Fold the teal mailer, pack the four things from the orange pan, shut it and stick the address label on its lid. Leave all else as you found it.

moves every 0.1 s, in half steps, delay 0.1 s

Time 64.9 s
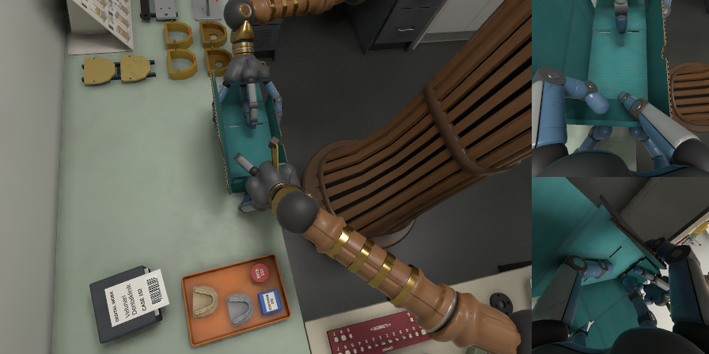C565 R508685373518559422514420442031t500470678i574494684m500520679r407500680e584647482 L516687333483578560559459570021t500506682i535500632m500466632r465500632e615613237

Rt500492503i500507498r506500499 Lt500491495
Rt500491503i502509498r505499499 Lt500489494
Rt500489502r505497499 Lt500486492
Rt500487502i501505499r507496500 Lt500485491
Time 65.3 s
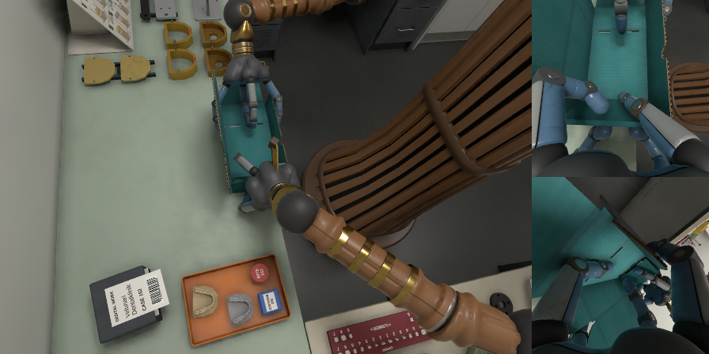C565 R508685374519559422514419442031t500469679i576501682m500520679r409501679e584647482 L516687333483578560559459570021t500506682i535500632m500466632r466500631e615613237

Rt500486501r509496500 L501508494498500502500t500484491r500501502
Rt500486501r511498500 Lt500484491
Lt500484491
Lt500483490r500501503
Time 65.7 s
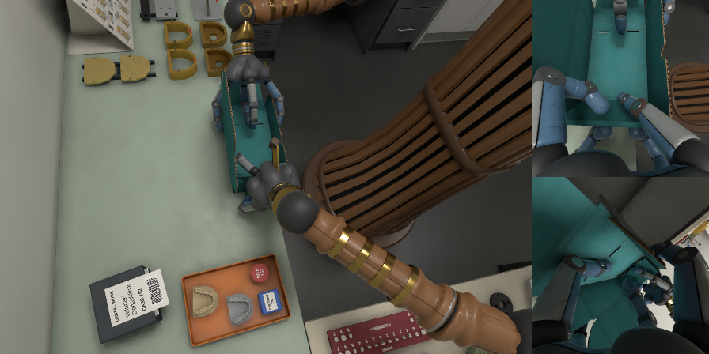C565 R508684373518559422514420442035t500466678i576504681m500520679r413497678e584647482 L516687333483578560559459569019t500504681i535500632m500466632r466499631e615614237

Rt500503501r499504501 Lt500482489
Rt500505502r499507502 Lr499502503
Rt500505502r499508502 Lt500481488
Lt500481488r499502504
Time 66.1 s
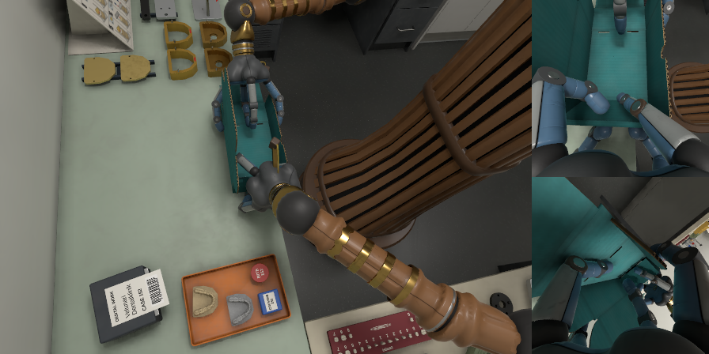C565 R508685374518560422514420442030t500471679i577505681m500520679r411503679e584647482 L516687334483578560560459569018t500504681i535500632m500466632r466499631e615614237

Rt500497501r503500501 Lt500480487
Rt500492500r505495499 L501506494494500501500t500480487
Rt500490498r502490498 L501506494482500498500t500480487m501500501r499503505
Rt500492497r501489498 L501504492470498496500t500479487
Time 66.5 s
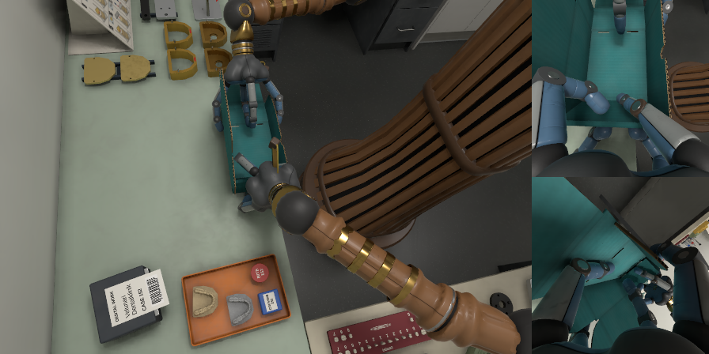C565 R508685374518559421514419443030t500471679i576505681m500520679r412502679e584647482 L516687333484579559560460570018t500503680i535500632m499465632r466499631e613612237

Rt500490498r503490498 L501502490462498496500t500479486r499504505
Rt500487501r504496499 L501502490461498493500t500477485e429446502
Rt500484506r505504501 L501502488459498493500r501505502
L503502488459500493500t500474483m503502500r503506501
